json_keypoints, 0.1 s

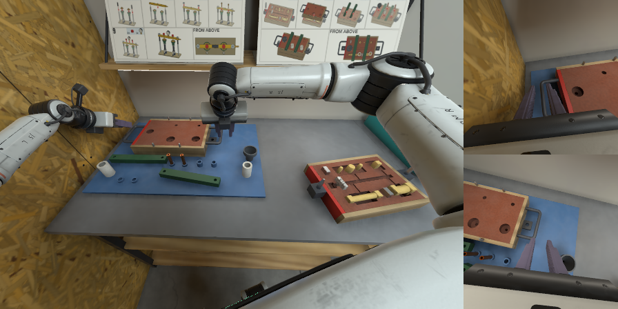R 596 -149 117, 47 -13 -88, -26 -97 0, 30. L 819 232 92, 71 -26 -65, -34 -94 1, 30. Base. Head -19 45. Camera 147 -26 468, 67 -22 -71, -32 -95 0
{"right": {"points": [539.7, -134.0, 221.7, 602.1, -125.2, 116.6, 589.2, -173.3, 116.7]}, "left": {"points": [733.8, 263.8, 169.6, 810.9, 208.8, 91.8, 828.0, 255.6, 91.6]}, "base": [0.0, 0.0, 0.000], "head": [-0.323, 0.785]}

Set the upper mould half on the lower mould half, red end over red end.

{"right": {"points": [577.8, -130.9, 200.7, 651.7, -127.9, 103.0, 636.7, -175.4, 102.9]}, "left": {"points": [733.2, 262.6, 169.3, 811.4, 208.6, 92.0, 828.1, 255.5, 92.1]}, "head": [-0.322, 0.785]}
